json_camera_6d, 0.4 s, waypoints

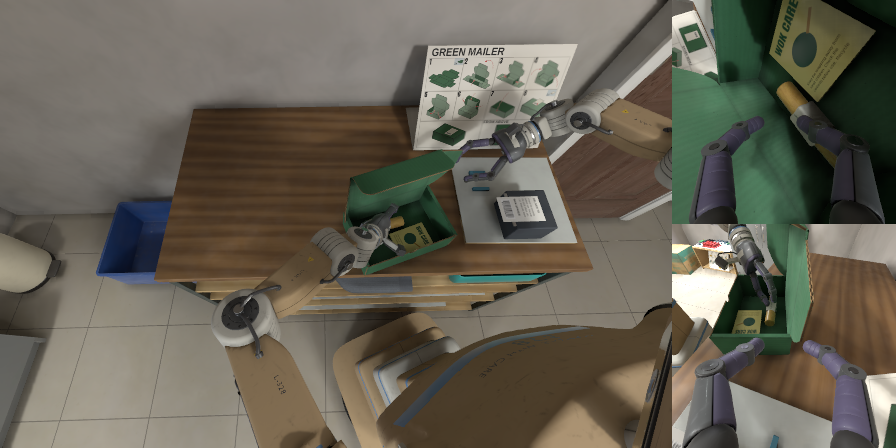R 337 -148 794, -83 44 33, -30 -86 40, 45, tips 0 -32 146, 0 30 146. L 145 -11 832, 42 -25 87, -40 81 43, 37, tips 0 23 143, 0 -31 147. Base. Camera 810, 0 -42 -91
{"right": {"position": [0.337, -0.148, 0.794], "rotation": [-0.466, -0.236, -0.853, -0.301, -0.864, 0.403], "gripper": 0.045, "thumb": [0.000, -0.032, 0.146], "index": [0.000, 0.030, 0.146]}, "left": {"position": [0.145, -0.011, 0.832], "rotation": [0.814, 0.526, -0.246, -0.396, 0.812, 0.428], "gripper": 0.037, "thumb": [0.000, 0.023, 0.143], "index": [0.000, -0.031, 0.147]}, "base": [0.000, 0.000, 0.000]}

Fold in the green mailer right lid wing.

{"right": {"position": [0.318, -0.108, 0.784], "rotation": [-0.470, -0.233, -0.851, -0.301, -0.864, 0.403], "gripper": 0.046, "thumb": [0.000, -0.031, 0.146], "index": [0.000, 0.031, 0.147]}, "left": {"position": [0.145, -0.007, 0.838], "rotation": [0.813, 0.523, -0.256, -0.392, 0.816, 0.424], "gripper": 0.052, "thumb": [0.000, 0.038, 0.148], "index": [0.000, -0.031, 0.147]}, "base": [0.000, 0.000, 0.000]}
